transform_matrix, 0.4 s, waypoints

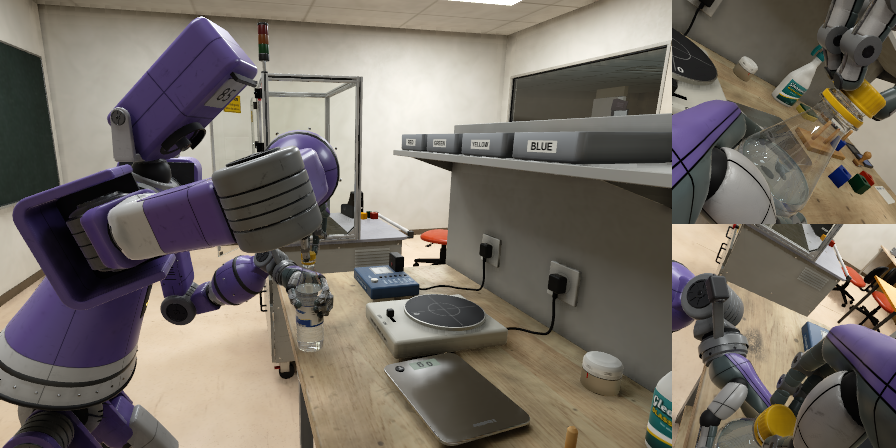R 372 -26 221, 1 1 -100, 36 93 1, 23, tips 15 29 123, 23 67 125, 5 66 124, -10 43 56. L 365 -51 115, -22 -94 -25, -97 23 0, 25, tips 16 -28 122, 22 -68 124, 5 -66 124, -12 -74 121. Camera 246 -822 459, 22 95 -21, 97 -23 0
right matrix: -0.932 0.363 0.005 0.372 0.363 0.932 0.006 -0.026 -0.002 0.008 -1.000 0.221; gripper: 0.023; thumb: 0.015 0.029 0.123; index: 0.023 0.067 0.125; middle: 0.005 0.066 0.124; ring: -0.010 0.043 0.056
left matrix: -0.053 -0.974 -0.219 0.365 -0.246 0.225 -0.943 -0.051 0.968 0.004 -0.252 0.115; gripper: 0.025; thumb: 0.016 -0.028 0.122; index: 0.022 -0.068 0.124; middle: 0.005 -0.066 0.124; ring: -0.012 -0.074 0.121

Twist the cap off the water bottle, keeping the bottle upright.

right matrix: -0.931 0.365 0.002 0.372 0.365 0.931 0.003 -0.026 -0.001 0.004 -1.000 0.221; gripper: 0.008; thumb: 0.016 0.060 0.110; index: 0.021 0.051 0.119; middle: 0.006 0.053 0.118; ring: -0.010 0.043 0.055
left matrix: -0.053 -0.974 -0.219 0.365 -0.252 0.226 -0.941 -0.051 0.966 0.005 -0.258 0.111; gripper: 0.009; thumb: 0.014 -0.056 0.113; index: 0.021 -0.051 0.120; middle: 0.004 -0.056 0.120; ring: -0.013 -0.067 0.119
